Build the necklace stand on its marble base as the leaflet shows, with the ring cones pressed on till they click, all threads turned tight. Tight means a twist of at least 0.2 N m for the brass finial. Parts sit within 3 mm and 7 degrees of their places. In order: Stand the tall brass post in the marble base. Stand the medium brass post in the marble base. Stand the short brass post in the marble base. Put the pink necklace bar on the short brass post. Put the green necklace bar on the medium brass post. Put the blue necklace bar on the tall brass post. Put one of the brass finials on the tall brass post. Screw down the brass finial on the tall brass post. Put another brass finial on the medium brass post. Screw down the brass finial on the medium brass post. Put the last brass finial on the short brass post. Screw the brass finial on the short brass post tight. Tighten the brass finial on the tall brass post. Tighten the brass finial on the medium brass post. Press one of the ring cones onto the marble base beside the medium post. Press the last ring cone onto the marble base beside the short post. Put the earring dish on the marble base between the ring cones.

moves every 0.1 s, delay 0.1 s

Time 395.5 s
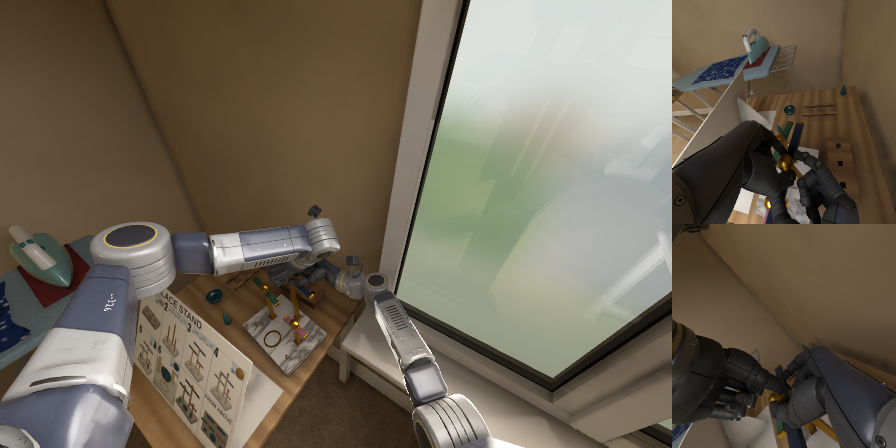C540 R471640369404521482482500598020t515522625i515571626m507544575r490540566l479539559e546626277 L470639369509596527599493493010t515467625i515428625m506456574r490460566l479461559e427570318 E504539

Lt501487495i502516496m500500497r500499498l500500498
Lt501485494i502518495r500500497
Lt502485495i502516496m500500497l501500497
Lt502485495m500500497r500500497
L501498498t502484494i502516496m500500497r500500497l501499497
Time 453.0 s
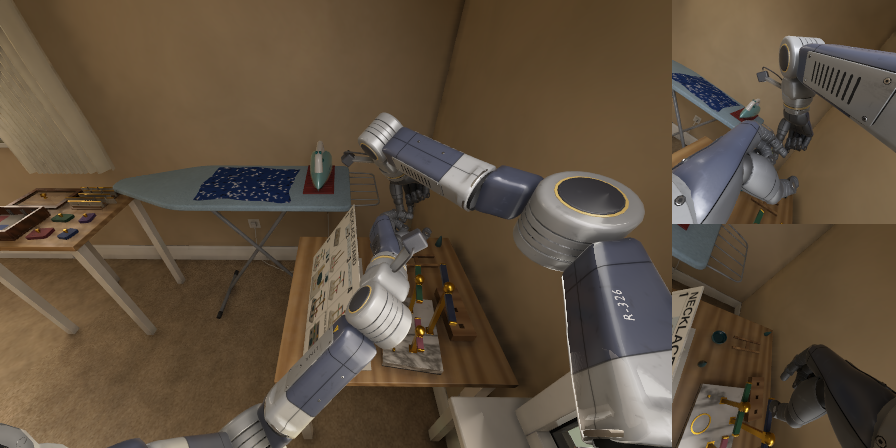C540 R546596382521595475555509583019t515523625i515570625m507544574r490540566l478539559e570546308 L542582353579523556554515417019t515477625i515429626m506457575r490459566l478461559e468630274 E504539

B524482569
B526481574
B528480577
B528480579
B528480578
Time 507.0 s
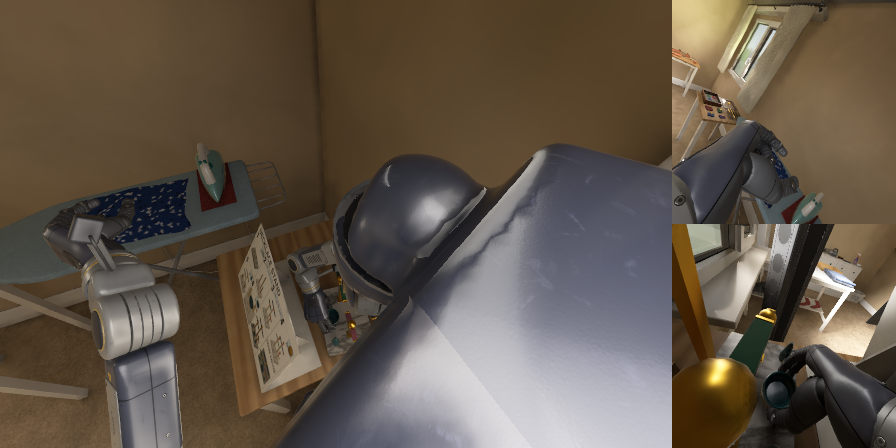C552 R496718324531595501506500400050t515513624i524578625m506578625r490543556l478542551e524615333 L409578324484523596598515513019t515477625i515429626m506457575r490459566l478461559e448626222 E440552

hold
hold
Rt500507500i499496500m500496500
Rt500501500i500500501m500499500
Rt500499500i500501500m500501500
Rt500498500i500503500m500503500
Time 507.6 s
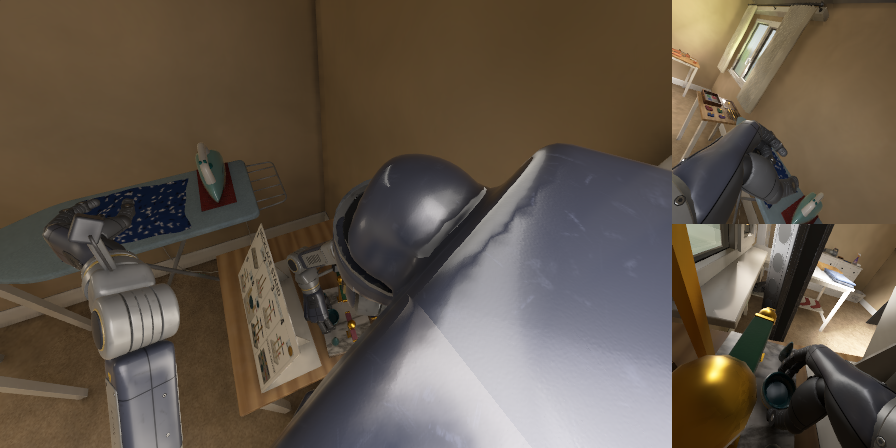C552 R496718324531595501506500400051t515512624i524578626m506578626r490543556l478542551e524615333 L409578324484523596598515513019t515477625i515429626m506457575r490459566l478461559e448626222 E440552

Rt500497500i500504500m500504500
Rt500494500i500506500m500507500r500499502l500499501
Rt500497500r500498504l501498505
Rr500499503l500499503
Rm500501499r500499506l501499505
Rl501499504
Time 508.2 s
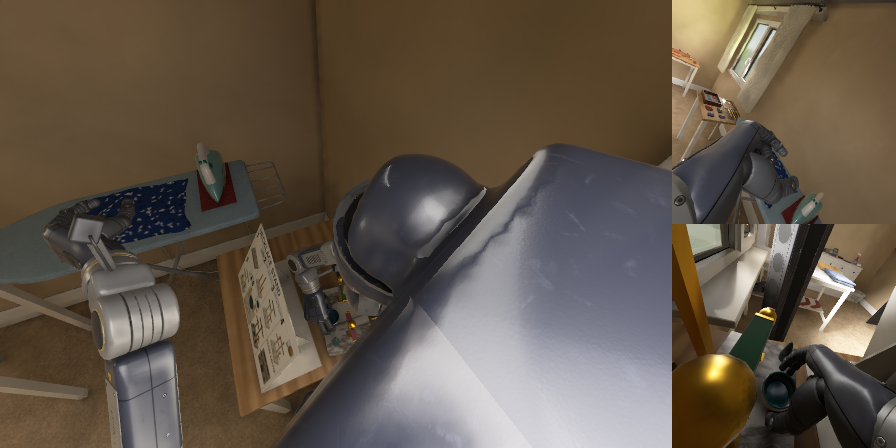C552 R496718324531595502506500400064t515507624i524585626m506586626r490541560l478540554e524615333 L409578324484523596598515513019t515477625i515429626m506457575r490459566l478461559e448626222 E440552

Rr500499505
Rr500500502l500500502
Rr500500502l500500501
Rr500500501
hold
R500494499
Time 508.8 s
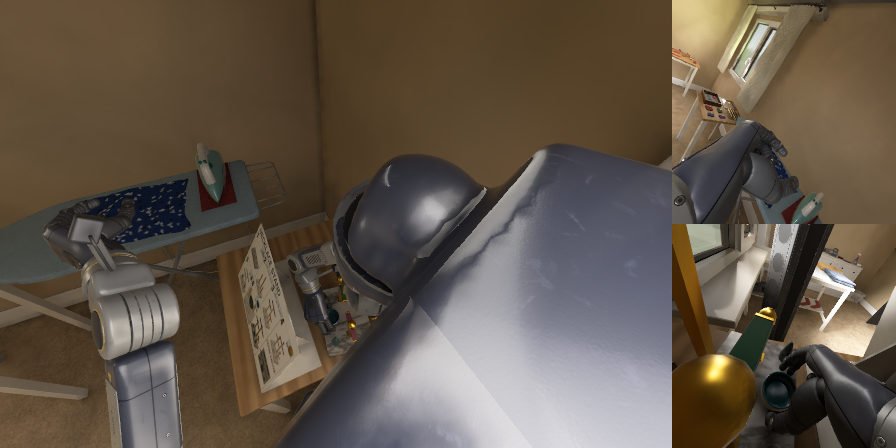C552 R496718324531595502506500400064t515507624i524585626m506586625r490540566l479539559e524615333 L409578324484523596598515513019t515477625i515429626m506457575r490459566l478461559e448626222 E440552

R500484499
R501474504500500502500e517487511
R501467511500500504500e522482514
R500465521499500507500
R498468531499500510500
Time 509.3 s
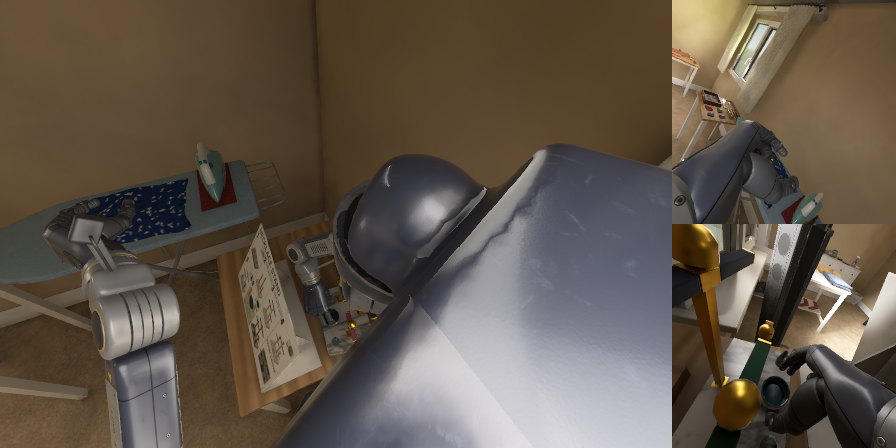C552 R496706328527596502506500400064t515507624i524585626m506586625r490540566l479539559e531610337 L409578324484523596598515513019t515477625i515429626m506457575r490459566l478461559e448626222 E440552

R495468536499500511500
R492466533499500509500
R490462527500500506500e505480513
R488458521500500503500e501479515
R486457517e498480514
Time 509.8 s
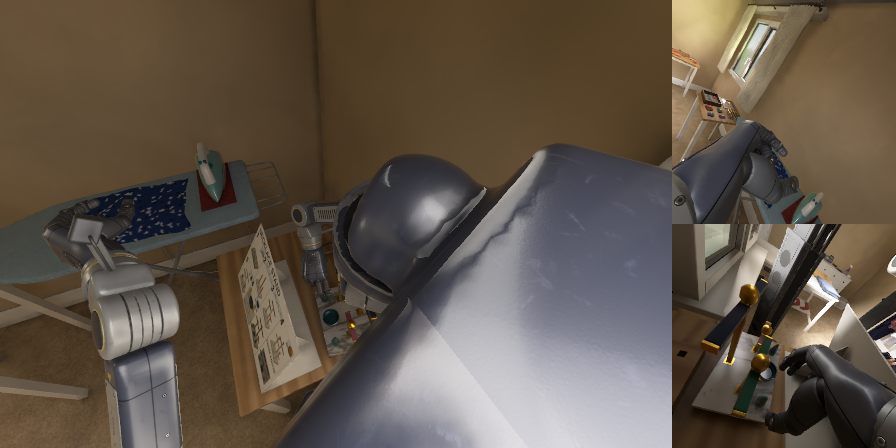C552 R491687345511599500506500400064t515507624i524585626m506586625r490540566l479539559e539601342 L409578324484523596598515513019t515477625i515429626m506457575r490459566l478461559e447626222 E440552

R486458515e495482513
R488463513500500500500e495484511
R491471509e496487508
R495482505
R498492501
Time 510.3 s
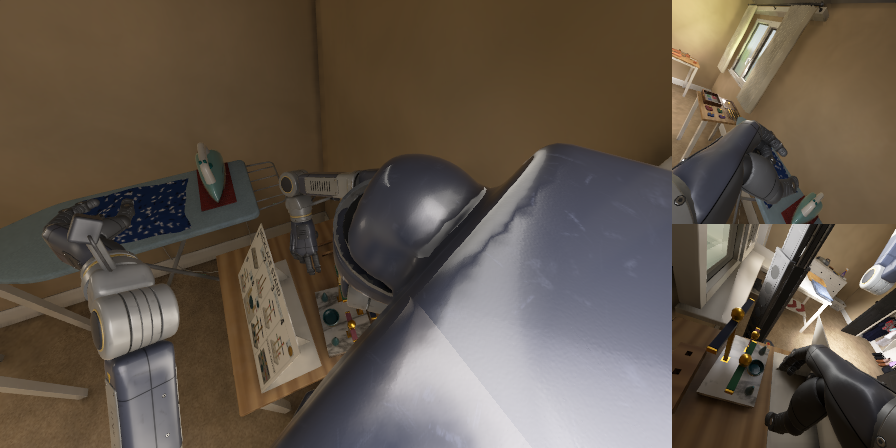C552 R485668352511599500506499400064t515507624i524585626m506586625r490540566l479539559e538591349 L409578324484523596598515513019t515477625i515429626m506457575r490459566l478461559e448626222 E440552

hold
hold
hold
hold
hold
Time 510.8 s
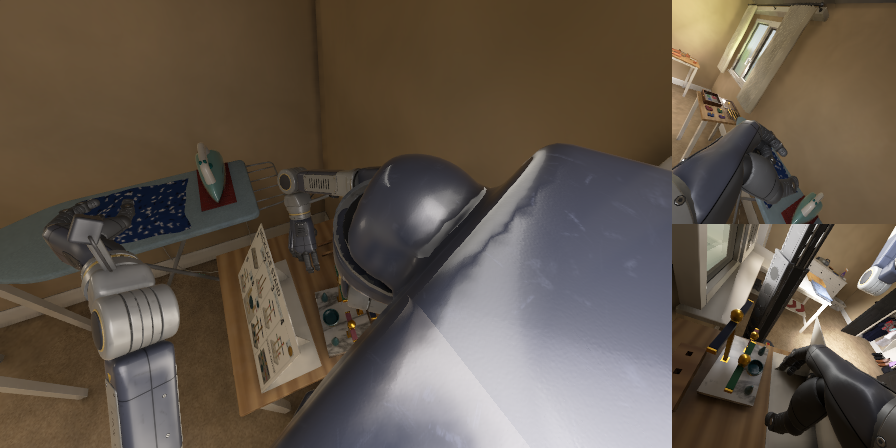C552 R485667353511599500506499400064t515507624i524585626m506586625r490540566l479539559e537590349 L409578324484523596598515513019t515477625i515429626m506457575r490459566l478461559e448626222 E440552

hold
hold
hold
hold
hold
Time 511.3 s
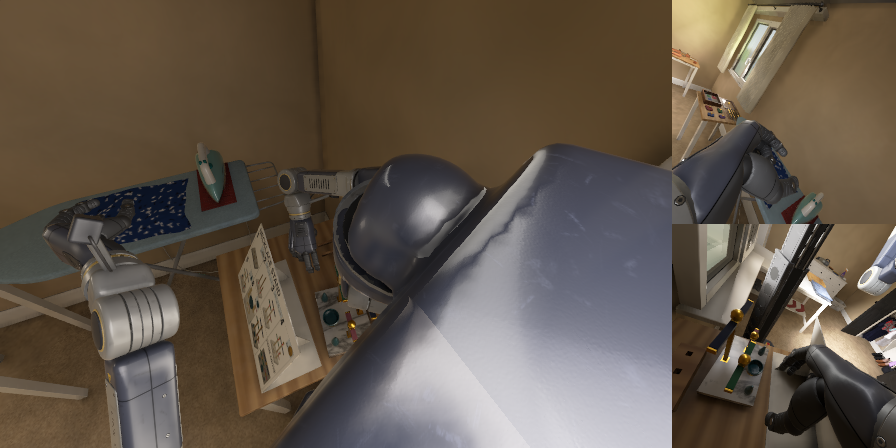C552 R485667353511599500506499400064t515507624i524585626m506586625r490540566l479539559e537590349 L409578324484523596598515513019t515477625i515429626m506457575r490459566l478461559e448626222 E440552

done
